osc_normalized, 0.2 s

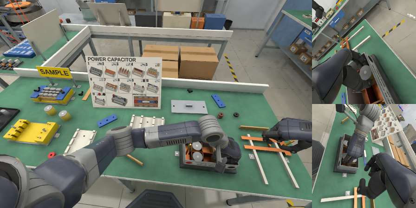R 332 -378 208, 0 0 -100, 41 91 0, 13, tips 17 27 106, 17 66 108, 6 44 74, -10 40 66, -22 40 59. L 318 -252 72, 1 0 -100, 0 100 0, 37, tips 15 -19 125, 24 -71 126, 6 -71 125, -10 -43 56, -22 -41 51. Base. Head 6 50. Camera 109 6 646, 64 7 -77, 11 -99 0

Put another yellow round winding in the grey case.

[0.000, 0.000, 0.000, 0.000, 0.000, 0.000, 0.73, 0.000, 0.000, 0.000, 0.000, 0.000, 0.000, 0.000, 0.000, 0.000, 0.000, 0.000, 0.000, 0.000, 0.000, 0.000, 0.002, -0.001, 0.011, 0.000, 0.000, 0.000, 0.20, -0.004, 0.072, 0.010, 0.008, -0.047, 0.007, 0.000, -0.040, 0.009, 0.000, 0.000, 0.000, 0.000, 0.000, 0.000, 0.000, 0.000, 0.000, 0.000, 0.000]
